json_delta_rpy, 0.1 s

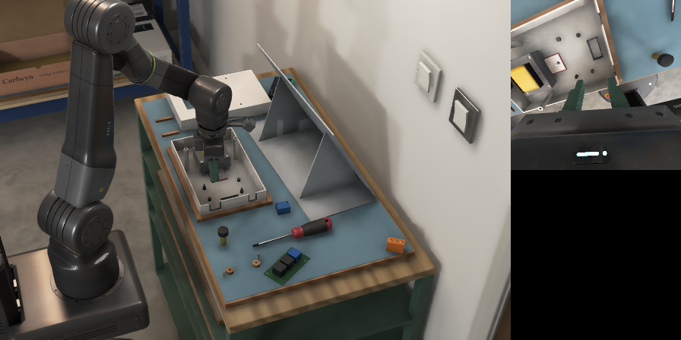R 410 150 131, 0 0 -100, -24 -97 0, 38. Base. Camera 19 -1194 1370, 26 70 -66, 94 -34 1

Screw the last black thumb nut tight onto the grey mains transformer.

{"arm": {"position": {"x": -3.3, "y": -19.4, "z": 0.3}, "rotation": {"roll": 0.1, "pitch": 0.0, "yaw": 9.9}}}
